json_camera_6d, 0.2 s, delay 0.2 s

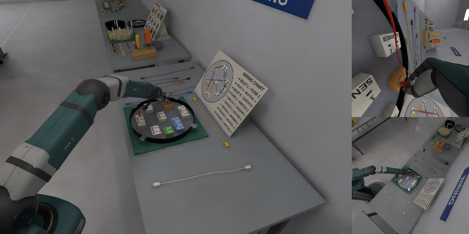R -47 -94 1186, 64 41 65, -33 -61 72, 1, tips 15 35 124, 16 57 125, 7 46 63. Base. Camera 766, 0 -76 -65
{"arm": {"position": [-0.047, -0.094, 1.186], "rotation": [-0.695, 0.672, 0.256, -0.330, -0.614, 0.716], "gripper": 0.001, "thumb": [0.015, 0.035, 0.124], "index": [0.016, 0.057, 0.125], "middle": [0.007, 0.046, 0.063]}, "base": [0.000, 0.000, 0.000]}

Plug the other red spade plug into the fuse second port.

{"arm": {"position": [-0.046, -0.090, 1.189], "rotation": [-0.732, 0.615, 0.294, -0.285, -0.668, 0.687], "gripper": 0.000, "thumb": [0.019, 0.054, 0.117], "index": [0.020, 0.038, 0.116], "middle": [0.007, 0.046, 0.062]}, "base": [0.000, 0.000, 0.000]}
